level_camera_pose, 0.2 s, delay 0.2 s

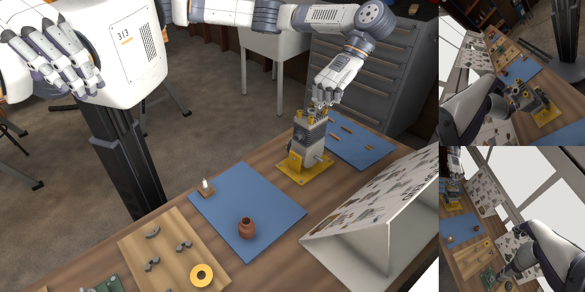R -241 173 364, 0 100 0, 91 0 -41, 96, tips 15 -12 123, 21 106 124, 4 106 125, -13 107 122, -28 104 102. L 231 448 626, 0 100 0, 86 0 51, 0, tips 19 -37 124, 17 -57 124, 7 -45 63, -10 -43 56, -22 -42 51. Base. Camera 668, -7 67 74, 99 10 0
R440543341500600500591500459096t500500500i500500500m500500500r500500500l500500500 L558612406500600500586500551000t500500500i500500500m500500500r500500500l500500500 B500500500

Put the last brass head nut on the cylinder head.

L558612406500600499586500551004t501503500i500497500m500501501r500501500l500500501
